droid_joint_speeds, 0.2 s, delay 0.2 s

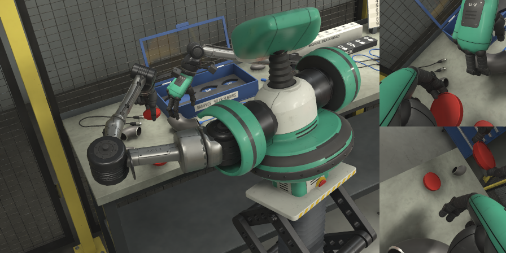R joints 80 25 -63 92 84 -81 -33, 496 19 126, 12 -12 -98, -4 99 -13, 72, tips 15 3 125, 24 90 126, 6 90 126, -10 40 66, -21 39 60. L joints 103 68 -79 124 80 -70 34, 470 168 198, 1 0 -100, -91 42 0, 52, tips 14 -13 124, 23 -79 125, 6 -81 125, -10 -43 56, -22 -42 51. Torso joints 236. Base. Camera -673 829 977, 68 -48 -55, -63 -77 -11

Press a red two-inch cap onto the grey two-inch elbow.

[0.08, -0.10, -0.08, -0.06, 0.02, -0.18, -0.63, 0.25, 0.000, 0.000, 0.000, 0.000, 0.000, 0.000, 0.000, 0.000, 0.000, 0.000, 0.000, 0.000, 0.000, 0.000, 0.000, 0.00, 0.00, 0.00, 0.00, 0.00, 0.00, 0.00, 0.61, 0.000, 0.000, 0.000, 0.000, 0.000, 0.000, 0.000, 0.000, 0.000, 0.000, 0.000, 0.000, 0.000, 0.000, 0.000, 0.000, 0.000, 0.000, 0.00]
